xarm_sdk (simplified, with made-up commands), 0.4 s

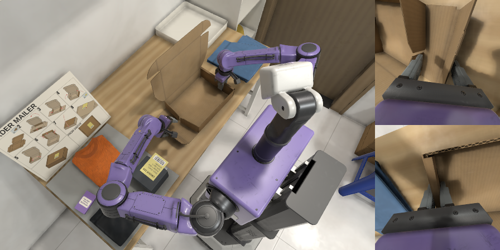R 423 -374 795, 1 -2 -100, 1 100 -2, 17. L 468 -7 804, -1 -51 -86, 1 86 -51, 71. Base. Camera 50 340 1867, 30 -34 -89, -77 -64 -1
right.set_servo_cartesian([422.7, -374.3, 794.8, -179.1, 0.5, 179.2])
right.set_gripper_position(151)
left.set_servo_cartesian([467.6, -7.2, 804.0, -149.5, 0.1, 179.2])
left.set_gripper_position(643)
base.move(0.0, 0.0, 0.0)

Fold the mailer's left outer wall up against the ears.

right.set_servo_cartesian([422.5, -372.0, 784.6, -179.9, -0.1, 179.6])
right.set_gripper_position(0)
left.set_servo_cartesian([468.9, -26.5, 792.1, -150.2, 0.1, 179.2])
